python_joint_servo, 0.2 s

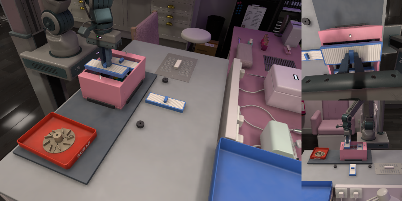R joints 2 16 -31 110 10 57 -128, 445 -213 1023, 0 0 -100, -100 1 0, 11. Torso joints 499. Base. Camera 803 -760 1399, -24 72 -65, 94 35 5
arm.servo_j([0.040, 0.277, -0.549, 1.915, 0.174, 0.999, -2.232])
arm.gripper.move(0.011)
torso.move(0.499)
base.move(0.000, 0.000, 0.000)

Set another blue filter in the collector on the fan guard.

arm.servo_j([0.038, 0.290, -0.549, 1.904, 0.167, 1.013, -2.225])
arm.gripper.move(0.000)
